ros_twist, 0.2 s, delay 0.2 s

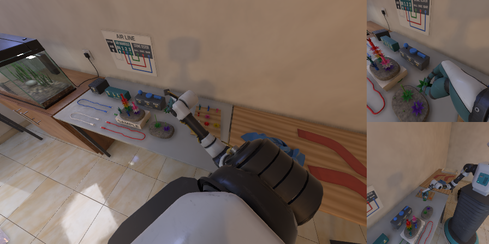R 523 -322 174, 33 42 -85, 78 -62 0, 1, tips 15 35 124, 16 57 125, 7 44 68, -10 41 60, -22 40 55. Base. Head -40 51. Camera 54 -53 705, 48 -40 -78, -64 -77 0

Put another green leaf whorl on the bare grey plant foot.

twist: {linear: {x: 0.013, y: 0.024, z: 0.000}, angular: {x: 0.01, y: 0.03, z: 0.10}}
gripper: {position: 0.000}
thumb: {thumb_x: 0.000, thumb_y: 0.000, thumb_z: 0.000}
index: {index_x: 0.000, index_y: 0.000, index_z: 0.000}
middle: {middle_x: 0.000, middle_y: 0.000, middle_z: 0.000}
ring: {ring_x: 0.000, ring_y: 0.000, ring_z: 0.000}
little: {little_x: 0.000, little_y: 0.000, little_z: 0.000}
cmd_vel: {linear: {x: 0.000, y: 0.000}, angular: {z: 0.00}}
head: {pan: 0.00, tilt: 0.00}
